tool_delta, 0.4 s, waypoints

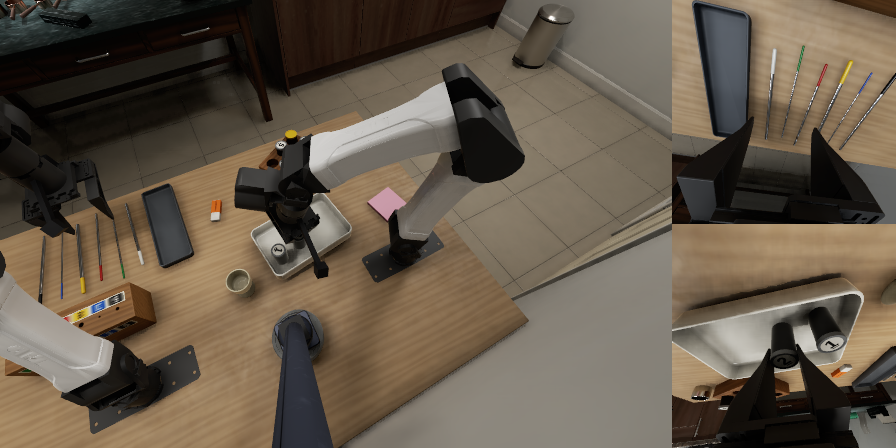R -85 571 286, -23 93 29, -81 -1 -59, 31. L -519 517 291, -1 100 5, -88 1 -47, 75. Camera 627, 0 87 49, 100 0 0

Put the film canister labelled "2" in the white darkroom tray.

R505496507501501499497 L500500500
